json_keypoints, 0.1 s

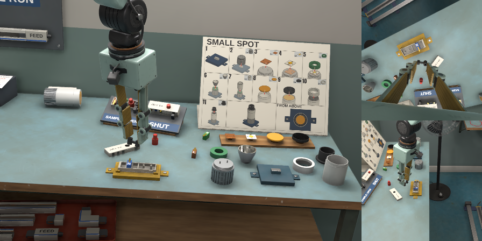R 494 711 91, 9 14 -99, -86 50 0, 37. Camera 612 -471 688, 0 91 -42, 100 2 6
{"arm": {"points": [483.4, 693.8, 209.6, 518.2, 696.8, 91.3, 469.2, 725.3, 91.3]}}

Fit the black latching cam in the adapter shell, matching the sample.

{"arm": {"points": [485.6, 682.8, 208.1, 524.0, 677.5, 91.5, 485.0, 713.4, 89.1]}}
